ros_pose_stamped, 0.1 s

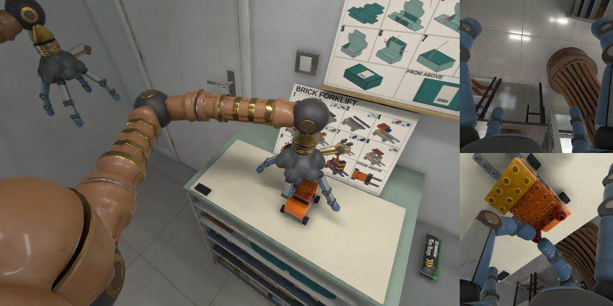R 297 -715 132, 2 1 -100, -60 80 -1, 11, tips 0 -15 163, 129 0 171, 0 16 163, -127 0 171. L 745 -119 335, 0 0 -100, 0 -100 0, 195, tips 0 110 179, 110 0 179, 0 -110 179, -110 0 179. Base. Camera -73 -448 748, 69 -14 -71, -29 -95 -9
right_pose: {position: {x: 0.2970, y: -0.7146, z: 0.1323}, orientation: {x: -0.316, y: 0.949, z: 0.000, w: 0.011}}
right_gripper: {position: 0.0111}
right_thumb: {thumb_x: 0.0000, thumb_y: -0.0147, thumb_z: 0.1632}
right_index: {index_x: 0.1288, index_y: 0.0000, index_z: 0.1711}
right_middle: {middle_x: 0.0003, middle_y: 0.0160, middle_z: 0.1630}
right_ring: {ring_x: -0.1267, ring_y: 0.0000, ring_z: 0.1710}
left_pose: {position: {x: 0.7452, y: -0.1191, z: 0.3347}, orientation: {x: -1.000, y: 0.000, z: 0.001, w: 0.001}}
left_gripper: {position: 0.1954}
left_thumb: {thumb_x: 0.0000, thumb_y: 0.1098, thumb_z: 0.1788}
left_index: {index_x: 0.1098, index_y: 0.0000, index_z: 0.1788}
left_middle: {middle_x: 0.0000, middle_y: -0.1098, middle_z: 0.1788}
left_ring: {ring_x: -0.1099, ring_y: 0.0000, ring_z: 0.1788}
base: {forward: 0.0000, left: 0.0000, turn_left: 0.000}

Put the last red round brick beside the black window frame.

right_pose: {position: {x: 0.2972, y: -0.7152, z: 0.1306}, orientation: {x: -0.316, y: 0.949, z: -0.001, w: 0.014}}
right_gripper: {position: 0.0000}
right_thumb: {thumb_x: 0.0000, thumb_y: -0.0125, thumb_z: 0.1610}
right_index: {index_x: 0.1349, index_y: 0.0000, index_z: 0.1665}
right_middle: {middle_x: 0.0003, middle_y: 0.0110, middle_z: 0.1600}
right_ring: {ring_x: -0.1268, ring_y: 0.0000, ring_z: 0.1709}
left_pose: {position: {x: 0.7452, y: -0.1194, z: 0.3346}, orientation: {x: -1.000, y: 0.000, z: 0.001, w: 0.001}}
base: {forward: 0.0001, left: -0.0001, turn_left: 0.000}
